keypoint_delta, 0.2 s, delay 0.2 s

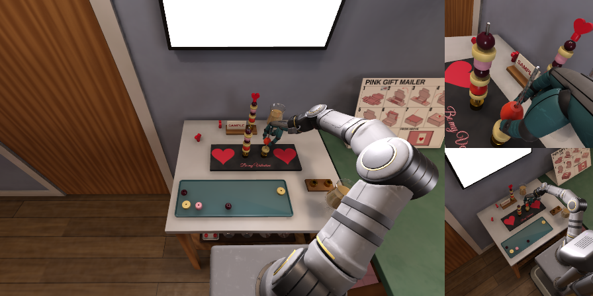R 180 583 536, -37 91 -20, -47 0 89, 14, tips 13 21 104, 13 57 105, 6 38 54. Base. Head -1 50. Camera 696, 0 76 65, 100 0 0

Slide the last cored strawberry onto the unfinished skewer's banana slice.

R501532500497501504501501496t500500500i500500500m500500500 B500500500
